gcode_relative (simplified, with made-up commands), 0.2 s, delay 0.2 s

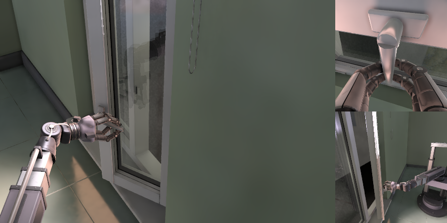R 621 -492 590, 11 -97 -19, 19 -17 97, 0, tips 18 -5 145, 18 4 145, -18 8 145, -18 -17 148. Camera -584 -168 1739, 69 -30 -66, -38 -93 3

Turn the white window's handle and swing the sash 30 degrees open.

M100 (middle) 0.0 1.1 1.0
